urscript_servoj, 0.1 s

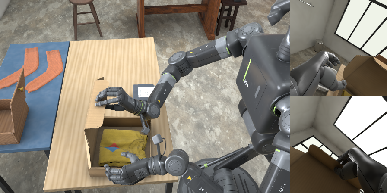R joints 55 15 -77 77 -79 -65 111, 638 -8 326, 100 3 1, -1 11 99, 0, tips 17 40 124, 26 53 126, 3 52 125, -12 50 121, -27 49 109. L joints 30 42 -32 111 13 -53 113, 579 198 247, 60 -65 -46, -73 -68 0, 56, tips 15 -11 124, 21 -83 125, 4 -82 125, -13 -83 122, -28 -85 109. Torso joints 360. Base. Camera 509 689 1088, -4 -69 -73, -100 7 0
servoj([0.9661, 0.2682, -1.3472, 1.3436, -1.3764, -1.1315, 1.9385]) # right
rq_move(255) # right
set_thumb([0.017, 0.040, 0.124]) # right
set_index([0.026, 0.053, 0.126]) # right
set_middle([0.003, 0.052, 0.125]) # right
set_ring([-0.012, 0.050, 0.121]) # right
set_little([-0.027, 0.049, 0.109]) # right
servoj([0.5243, 0.7267, -0.5568, 1.9450, 0.2315, -0.9298, 1.9762]) # left
rq_move(105) # left
set_thumb([0.015, -0.011, 0.124]) # left
set_index([0.021, -0.083, 0.125]) # left
set_middle([0.004, -0.082, 0.125]) # left
set_ring([-0.013, -0.083, 0.122]) # left
set_little([-0.028, -0.085, 0.109]) # left
set_torso([0.360])
set_base([0.000, 0.000, 0.0000])

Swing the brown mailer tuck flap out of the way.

servoj([0.9619, 0.2639, -1.3491, 1.3335, -1.3728, -1.1298, 1.9444]) # right
rq_move(254) # right
set_thumb([0.016, 0.059, 0.116]) # right
set_index([0.020, 0.038, 0.120]) # right
set_middle([0.004, 0.045, 0.121]) # right
set_ring([-0.012, 0.048, 0.120]) # right
set_little([-0.026, 0.049, 0.108]) # right
servoj([0.5254, 0.7268, -0.5571, 1.9429, 0.2330, -0.9288, 1.9755]) # left
rq_move(104) # left
